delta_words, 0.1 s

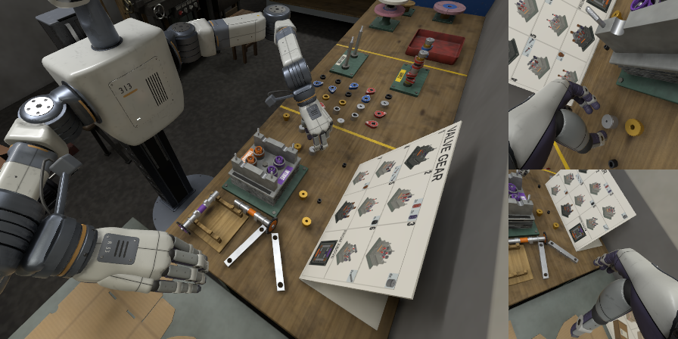R -170 405 112, 0 100 0, 100 0 6, 96, tips 15 -12 123, 21 106 124, 4 106 125, -13 107 122, -28 104 102. L 161 602 551, 18 98 8, -39 0 92, 36, tips 15 -21 125, 24 -72 126, 7 -72 125, -10 -40 66, -21 -39 60. Camera 657, -5 80 60, 100 6 0

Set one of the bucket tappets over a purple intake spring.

R right 0t500500500i500500500r500500500l500500500 L down 5 close 1t500500500i500499500m500500500r500500500l500499500
